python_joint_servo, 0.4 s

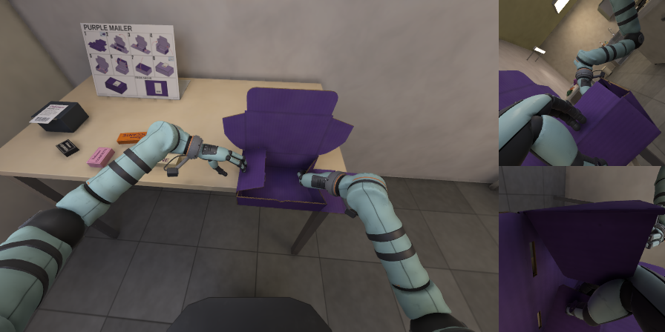R joints 15 25 -7 118 61 -69 -63, 517 -184 835, 79 -10 -60, 9 99 -5, 0, tips 16 33 105, 18 45 105, 4 40 105. L joints 50 39 -36 87 130 -74 -44, 498 46 879, -3 -46 -89, 7 88 -47, 50, tips 13 -8 104, 18 -72 105, 4 -70 105. Torso joints 212. Base. Head 0 42. Camera 159 -1 1328, 62 0 -78, 0 -100 0
right.servo_j([0.262, 0.435, -0.130, 2.053, 1.057, -1.204, -1.097])
right.gripper.move(0.000)
right.move_thumb(0.016, 0.033, 0.105)
right.move_index(0.018, 0.045, 0.105)
right.move_middle(0.004, 0.040, 0.105)
left.servo_j([0.879, 0.672, -0.622, 1.512, 2.270, -1.296, -0.760])
left.gripper.move(0.050)
left.move_thumb(0.013, -0.008, 0.104)
left.move_index(0.018, -0.072, 0.105)
left.move_middle(0.004, -0.070, 0.105)
torso.move(0.212)
base.move(0.000, 0.000, 0.000)
head.move(-0.002, 0.734)

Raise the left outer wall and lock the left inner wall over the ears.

right.servo_j([0.263, 0.437, -0.133, 2.051, 1.070, -1.196, -1.110])
right.move_thumb(0.015, 0.065, 0.087)
right.move_index(0.016, 0.025, 0.094)
right.move_middle(0.003, 0.036, 0.102)
left.servo_j([0.916, 0.673, -0.703, 1.555, 2.173, -1.225, -0.690])
left.gripper.move(0.039)
left.move_thumb(0.013, -0.013, 0.104)
left.move_index(0.017, -0.065, 0.105)
left.move_middle(0.003, -0.064, 0.105)
head.move(-0.005, 0.732)
